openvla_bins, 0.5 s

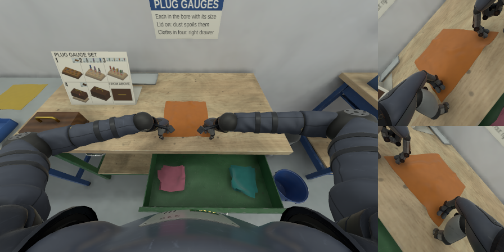R 107 45 675, 3 66 75, -30 -71 64, 31, tips 15 24 124, 24 70 125, 6 70 125, -10 40 66, -21 39 60. L -132 45 675, -3 67 74, -28 70 -65, 31, tips 15 -24 124, 24 -70 125, 6 -70 125, -10 -40 66, -21 -39 60. Base. Head 0 54. Camera 1493, 0 -58 -81

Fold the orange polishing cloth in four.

128 162 104 131 128 128 82 128 128 128 127 128 128 129 128 128 128 128 128 128 128 128 128 162 104 131 130 127 83 128 128 128 128 128 128 128 128 128 128 128 128 128 128 128 128 128 128 128 128
